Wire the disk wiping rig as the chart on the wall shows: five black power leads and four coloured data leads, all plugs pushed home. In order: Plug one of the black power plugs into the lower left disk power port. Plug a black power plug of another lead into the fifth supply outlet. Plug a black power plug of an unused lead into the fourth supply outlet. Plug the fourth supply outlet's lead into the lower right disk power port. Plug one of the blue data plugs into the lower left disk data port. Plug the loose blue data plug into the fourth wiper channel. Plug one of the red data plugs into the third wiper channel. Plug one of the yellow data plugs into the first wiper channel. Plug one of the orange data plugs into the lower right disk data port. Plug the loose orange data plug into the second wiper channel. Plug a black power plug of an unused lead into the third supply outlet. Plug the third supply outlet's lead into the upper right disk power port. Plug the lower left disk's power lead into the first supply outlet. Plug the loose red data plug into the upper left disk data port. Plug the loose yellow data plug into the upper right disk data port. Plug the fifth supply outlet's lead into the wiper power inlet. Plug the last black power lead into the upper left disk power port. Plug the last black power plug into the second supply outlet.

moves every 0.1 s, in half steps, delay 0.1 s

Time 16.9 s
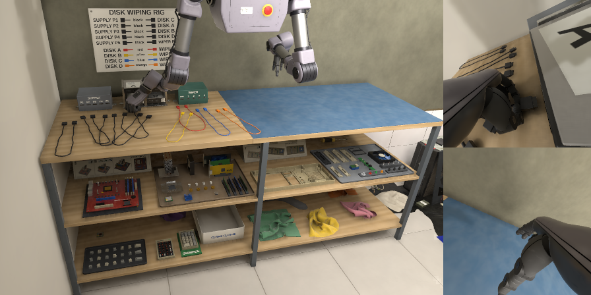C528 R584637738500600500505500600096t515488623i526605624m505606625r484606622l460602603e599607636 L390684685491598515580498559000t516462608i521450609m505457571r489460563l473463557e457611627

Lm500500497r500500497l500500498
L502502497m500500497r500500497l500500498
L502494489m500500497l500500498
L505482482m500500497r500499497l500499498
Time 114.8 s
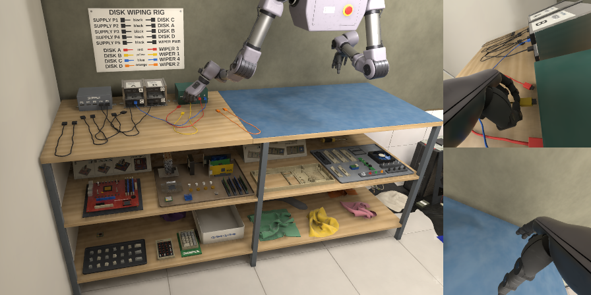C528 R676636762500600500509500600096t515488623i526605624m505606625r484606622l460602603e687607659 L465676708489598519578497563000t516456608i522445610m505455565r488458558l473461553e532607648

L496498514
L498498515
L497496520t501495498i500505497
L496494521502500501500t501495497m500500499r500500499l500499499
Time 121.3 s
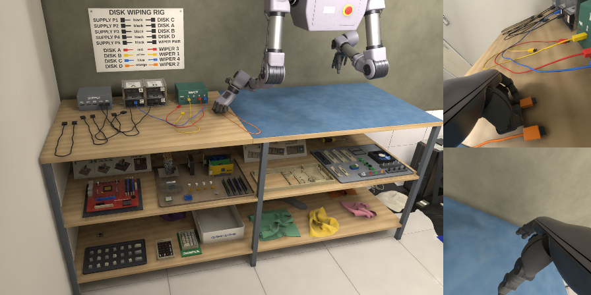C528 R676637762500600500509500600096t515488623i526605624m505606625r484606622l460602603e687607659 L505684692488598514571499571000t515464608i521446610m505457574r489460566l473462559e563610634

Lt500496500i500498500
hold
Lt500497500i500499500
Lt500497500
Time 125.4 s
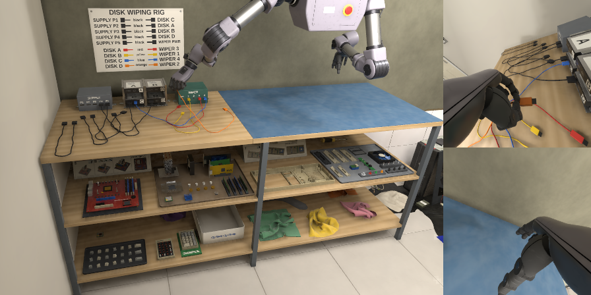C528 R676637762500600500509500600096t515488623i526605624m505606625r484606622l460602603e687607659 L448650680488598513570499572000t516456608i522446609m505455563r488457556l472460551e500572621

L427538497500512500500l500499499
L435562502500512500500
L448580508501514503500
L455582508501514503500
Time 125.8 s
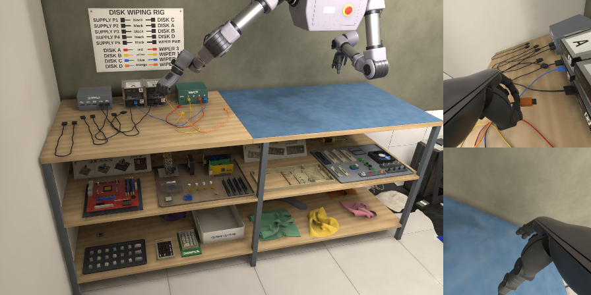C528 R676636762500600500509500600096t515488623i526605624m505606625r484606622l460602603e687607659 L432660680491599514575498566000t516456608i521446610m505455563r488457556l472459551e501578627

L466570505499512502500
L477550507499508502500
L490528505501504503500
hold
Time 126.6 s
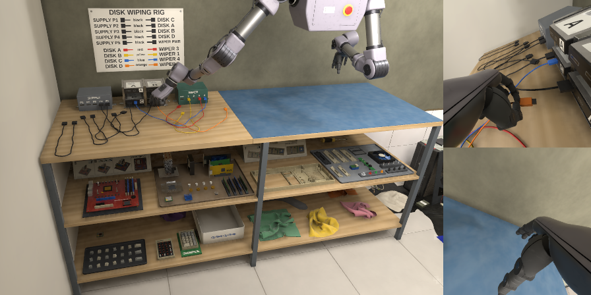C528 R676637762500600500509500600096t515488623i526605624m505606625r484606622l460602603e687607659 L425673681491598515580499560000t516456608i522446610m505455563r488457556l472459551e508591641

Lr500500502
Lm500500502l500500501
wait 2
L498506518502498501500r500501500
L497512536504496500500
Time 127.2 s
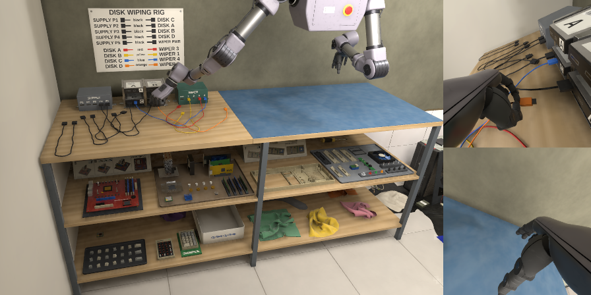C528 R676636762500600500509500600096t515488623i526605624m505606625r484606622l460602603e687607659 L425673681491598515580499560000t516456608i522445610m505455565r488457558l472460552e508592641

L496514549506494501500
L493512550508494502500
L492508547503496502500
L492504540
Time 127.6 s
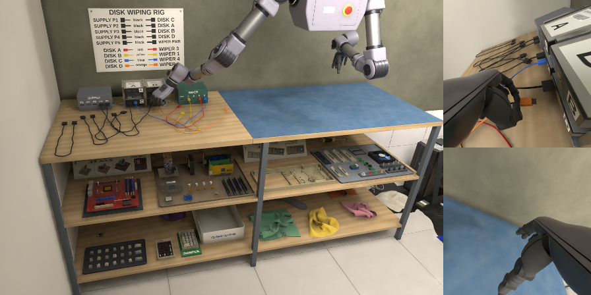C528 R676636762500600500509500600096t515488623i526605624m505606625r484606622l460602603e687607659 L424676691489598519578497563000t516456608i522445610m505455565r488458558l472460552e510595653

L493500531
L494500522
L496500514
L496500514
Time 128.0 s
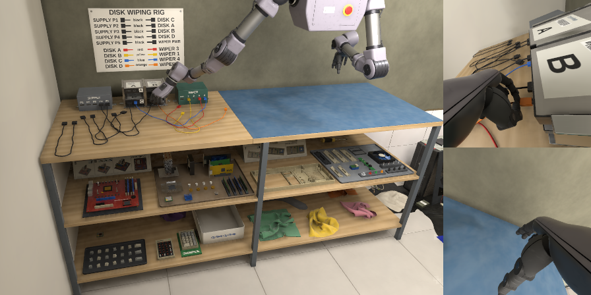C528 R676637762500600500509500600096t515488623i526605624m505606625r484606622l460602603e687607659 L422676698489598519578497563000t516456608i522445610m505455565r488458558l472460552e510595663

L496498514
L498496515
L497496520502500501500i500505498
L497496524t501495497i500506497m500500499r500499499
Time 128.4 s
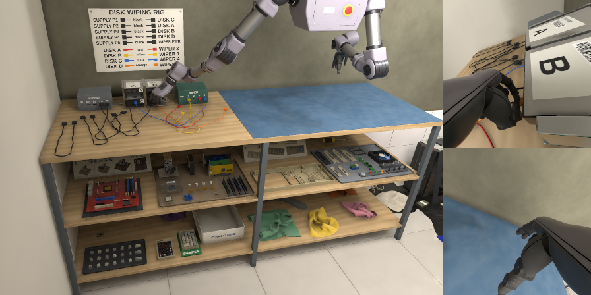C528 R676637761500600500509500600096t515488623i526605624m505606625r484606622l460602603e687607659 L422676699489598518577497563000t516456608i522445610m505455565r488458558l472460552e510595666

Lt501494497i499507496m500500498l500500499
Li499509495
Lt501493496r500500499
hold
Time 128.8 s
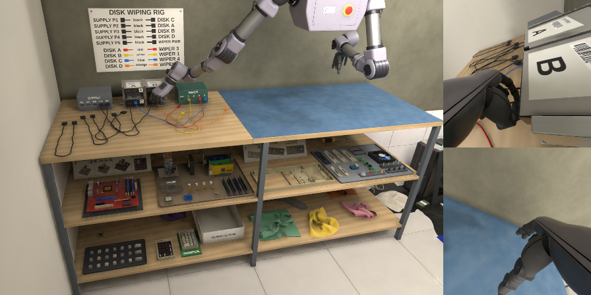C528 R676637761500600500509500600096t515488623i526605624m505606625r484606622l460602603e687607659 L421676700488598518577497564000t515455608i522444610m505455563r488457556l472460551e510595668

L497494520i499510495
L496494526
L496494530
L496492530
L496494521t501493496
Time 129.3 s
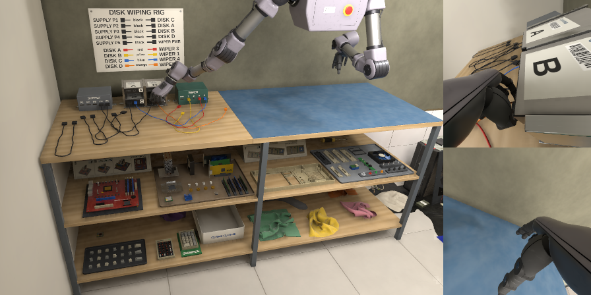C528 R676637761500600500509500600096t515488623i526605624m505606625r484606622l460602603e687607659 L421676701488598518577497564000t515455608i522444610m505455563r488457556l472460551e510595670

L497496512
L500498504
L499500497
L502502492
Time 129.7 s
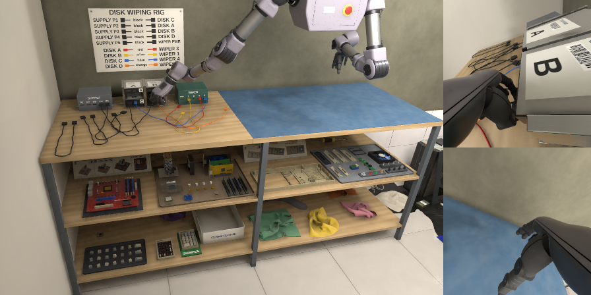C528 R676637761500600500509500600096t515488623i526605624m505606625r484606622l460602603e687607659 L421676701488597519577497563000t515455608i522444610m505455563r488457556l472460551e510595668

L502502492t501492495
Lt501494497i500507496m500499499
Li499508495
Lt501493496
Li499509495
Lt501497497i500505496m500501503r500500502l500501501
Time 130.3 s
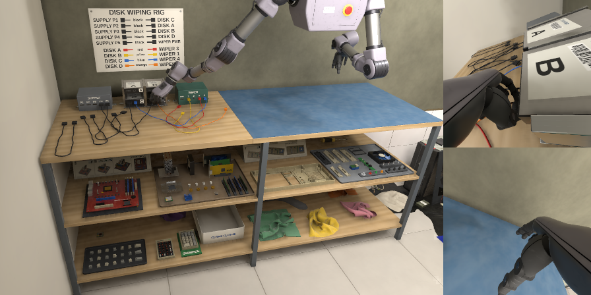C528 R676636762500600500509500600096t515488623i526605624m505606625r484606622l460602603e687607659 L421676701488597520578497563000t515456608i522445610m505454562r488457556l472460551e510595666

Lt500505499i500499498m500501506r500502506l500502505
Lt500511500i500495499m500502509r500502508l501502506
Lt500511501i501494500m500500506l501502506
Lt500509501i501494501m500500506r500501505l500500504
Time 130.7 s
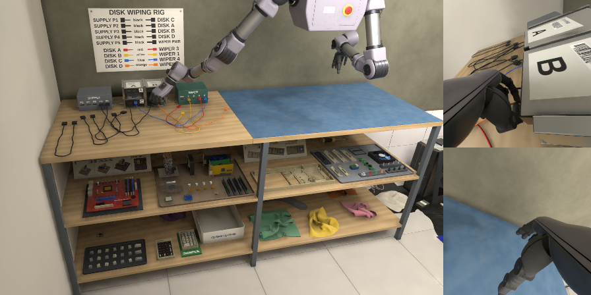C528 R676637762500600500509500600096t515488623i526605624m505606625r484606622l460602603e687607659 L421677700488597519577497563000t516463608i522442609m505456570r489460563l473462556e510595666

Lt500503500i500498500
hold
L501496498i500501500
L501482494
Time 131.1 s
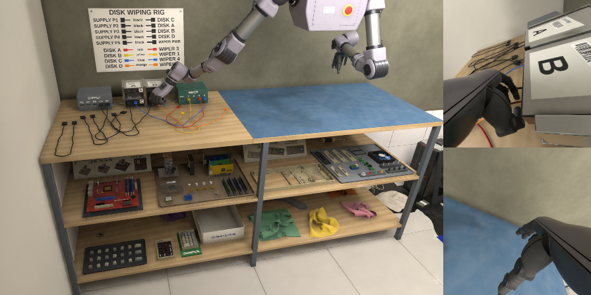C528 R676636762500600500509500600096t515488623i526605624m505606625r484606622l460602603e687607659 L422676700488597519577497563005t516468608i522439609m505456574r489460566l473462559e510595666

L509468489
L532474487500504500500
L560490490498510499500
L584502493498514499500
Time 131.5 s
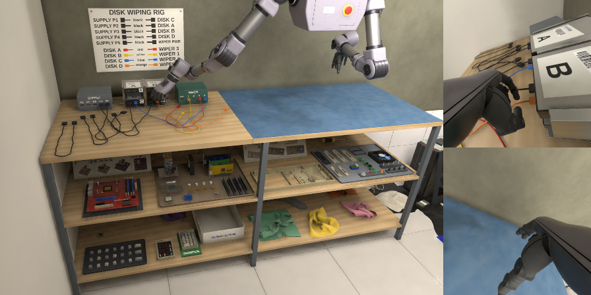C528 R676637762500600500509500600096t515488623i526605624m505606625r484606622l460602603e687607659 L426671698488597519579498562005t516468608i522439609m505456574r489460566l473462559e510595655

L597506494498516499500
L603508493499516497500
L605508494499516497500
L605508497498516499500
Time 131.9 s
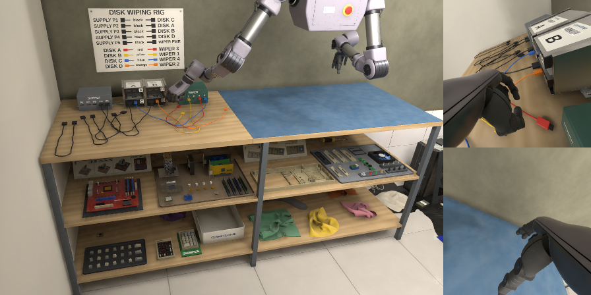C528 R676637762500600500509500600096t515488623i526605624m505606625r484606622l460602603e687607659 L447672696491598519585498552005t516468608i522439609m505456574r489460566l473462559e517597638

L604510496498516499500
L604510496498518499500
L606508492498518499500
L605508494499516497500
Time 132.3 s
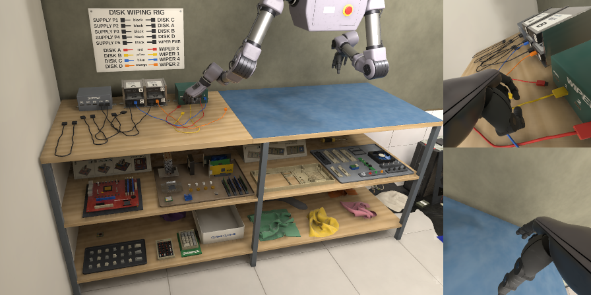C528 R676637762500600500509500600096t515488623i526605624m505606625r484606622l460602603e687607659 L470674695493598518591499541005t516468608i522439609m505456574r489460566l473462559e530600628

L604508496501516498500
L602508495500516500500
L605508494498516499500
L599508495498516499500
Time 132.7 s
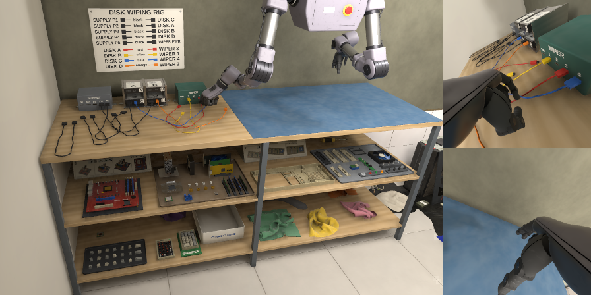C528 R676637762500600500509500600096t515488623i526605624m505606625r484606622l460602603e687607659 L490675694495598518595499531005t516468608i522439609m505456574r489460566l473462559e548603621

L589506496498516499500
L570506496500512500500
L549504497501508498500
L524502499
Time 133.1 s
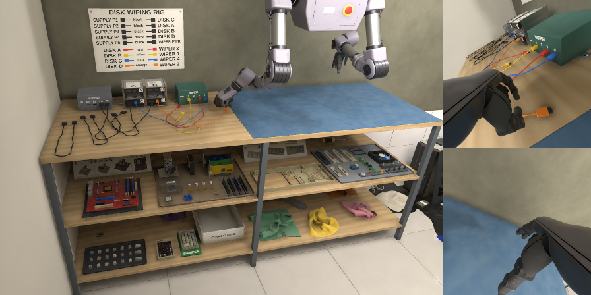C528 R676636762500600500509500600096t515488623i526605624m505606625r484606622l460602603e687607659 L511676693497598517598499520005t516468608i522439609m505456574r489460566l473462559e567603619

hold
L500500500500500500500
hold
hold
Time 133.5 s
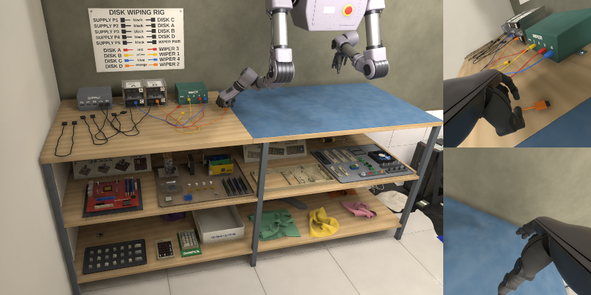C528 R676637762500600500509500600096t515488623i526605624m505606625r484606622l460602603e687607659 L513676693498598517598499519005t516468608i522439609m505456574r489460566l473462559e570603618

hold
L500506519500502500500
L501512536500504500500
L503520533500504500500
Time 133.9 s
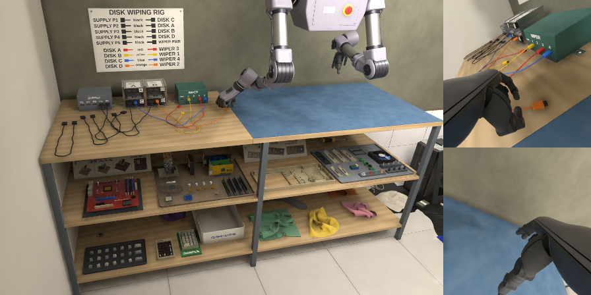C528 R676637761500600500509500600096t515488623i526605624m505606625r484606622l460602603e687607659 L513677695498598517598499518005t516468608i522439609m505456574r489460566l473462559e570603620

L502530513
L499532502
L499526502
L500514500
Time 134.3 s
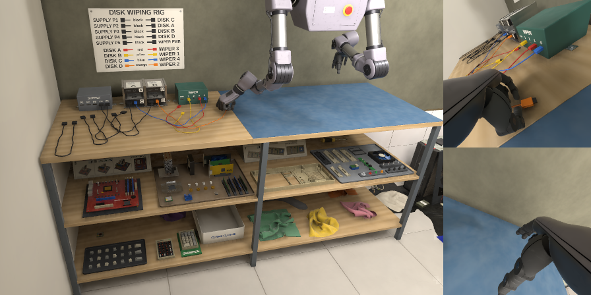C528 R676637762500600500509500600096t515488623i526605624m505606625r484606622l460602603e687607659 L513683699498599517599499517005t516468608i522439609m505456574r489460566l473462559e570606625

hold
L501502498
Lt500500501
Li500501501
Lt500496500i500505500
hold
Lt500496500i500505500
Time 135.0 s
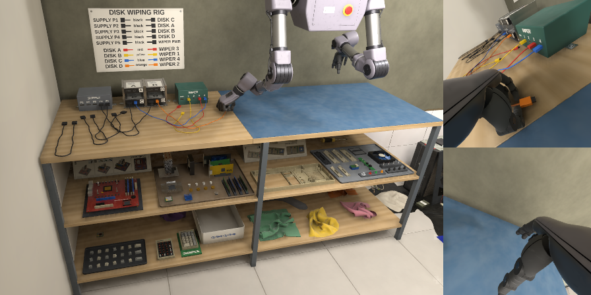C528 R676637762500600500509500600096t515488623i526605624m505606625r484606622l460602603e687607659 L513684699498598517599499517002t516466608i522442610m505456574r489460566l473462559e570606625

Li500505500
Lt500498501
Lt500497501i500505500
Li500505500
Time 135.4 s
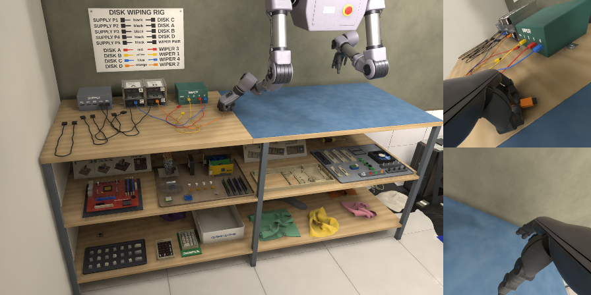C528 R676637762500600500509500600096t515488623i526605624m505606625r484606622l460602603e687607659 L513684699498598517599499517000t516463608i521448609m505456574r489460566l473462559e570606625

Lt500496500i500505499
Li500505498
Lt500500499i500501499
Lt500496498i500504497m500500499r500500499l500500499
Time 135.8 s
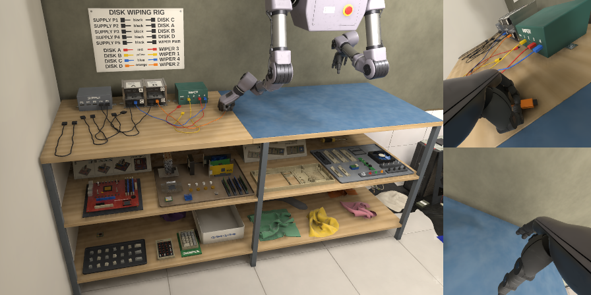C528 R676637762500600500509500600096t515488623i526605624m505606625r484606622l460602603e687607659 L513684699498598517599499517000t516462609i521450610m505456574r489460566l473462559e570606625

Lt501493497i500507495m500500497r500500497l500500497
Lt501491496i499509494
Lm500500497r500500497
Lm500500497r500500497l500500498
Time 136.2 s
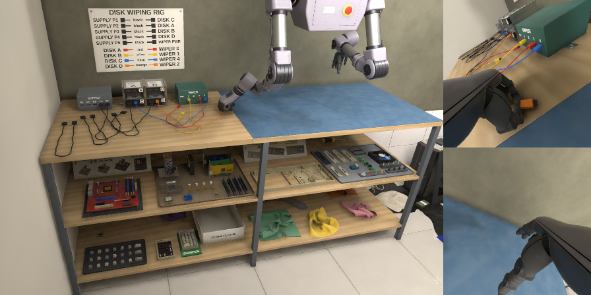C528 R676636762500600500509500600096t515488623i526605624m505606625r484606622l460602603e687607659 L513684699498598517599499517000t516462608i521451609m505456571r489460564l473462557e570606625

Lm500500497r500500497l500500498
Lm500500497r500500497l500500498
Lm500500497r500500497l500499498
L498500499m500500497l500499498
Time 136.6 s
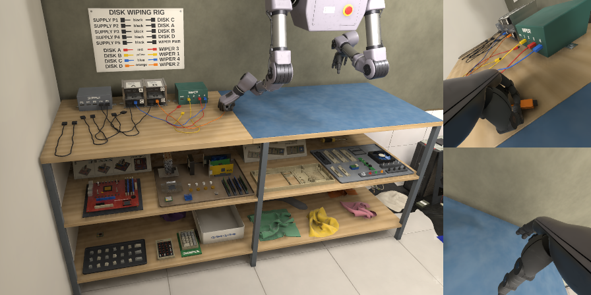C528 R676636762500600500509500600096t515488623i526605624m505606625r484606622l460602603e687607659 L513684699498598517599499517000t516462608i521451609m505456568r489460560l473462555e570606625

L498486499m500500497r500499498l500499498
L497472498t501493497i500507496m500500497r500499498l500499498
L488466497500492500500t500496498i500504497l500499498
L476464497500484500500t500496499i500504498m500499499r500498499l500499499
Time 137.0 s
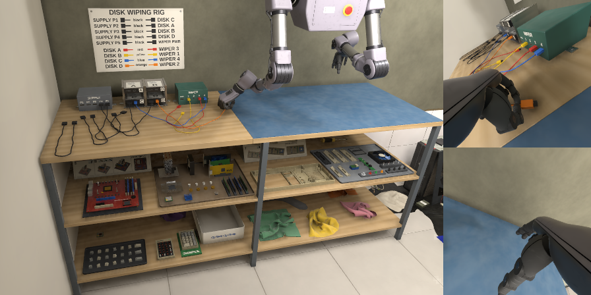C528 R676636762500600500509500600096t515488623i526605624m505606625r484606622l460602603e687607659 L513680698498599517598499518000t516462608i521451609m505456564r488459557l472461552e570606624

L462458497500476500500m500500501
L449456495500468500500r500499501l500500501
L442462495500466500500
L438472494500468500500t500494497i499506496
